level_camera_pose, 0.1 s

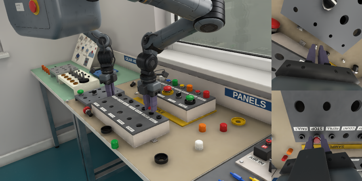R 15 509 1049, -1 100 0, -68 0 73, 27. L -191 548 1346, 0 100 0, 51 0 86, 14. Base. Camera 601, -4 37 93, 100 10 0
R504627512499600500432500573027 L452637586500600500551500586014 B500500500

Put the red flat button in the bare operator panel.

R504630512499600500432500573001 L452637586501600499551500586014
